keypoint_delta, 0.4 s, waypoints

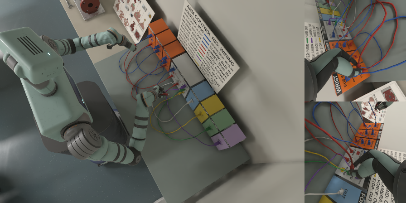R 76 1092 413, 70 72 -5, -3 10 99, 1, tips 13 30 104, 13 50 105, 5 38 53. L -111 1103 743, 20 78 59, -82 -20 54, 2, tips 13 -29 104, 13 -49 105, 6 -37 53. Base. Camera 2058, 1 95 32, 100 -1 0

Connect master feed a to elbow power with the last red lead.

R506537568500492595486488583t501510496i502490497m500500500 L536568497599485459582478453t501489496i501511496m500500500 B500500500
